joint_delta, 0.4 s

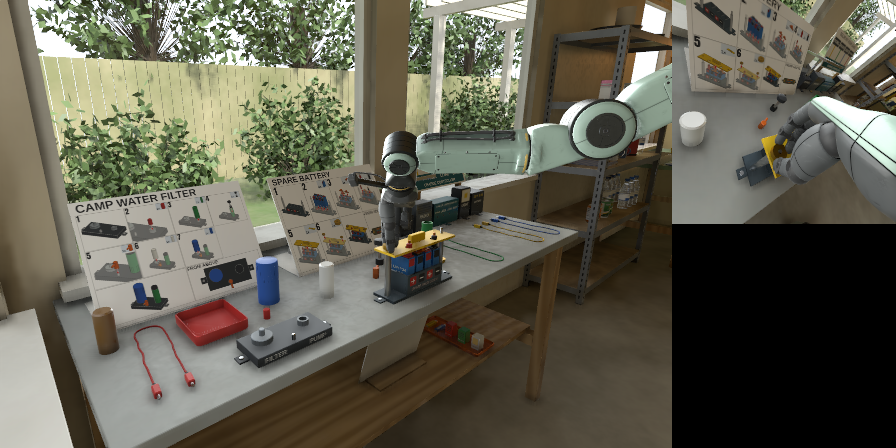R joints -23 52 36 -37 -86 88, 783 172 149, 0 0 -100, 47 -88 0, 19, tips 17 36 148, 31 76 149, 8 72 148, -14 52 68. Torso joints 690. Base. Camera 304 1008 481, 59 -76 -28, -79 -61 -1

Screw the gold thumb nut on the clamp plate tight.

R500506487500505504505t500497500i500503500m499503500r500500500 B500500500
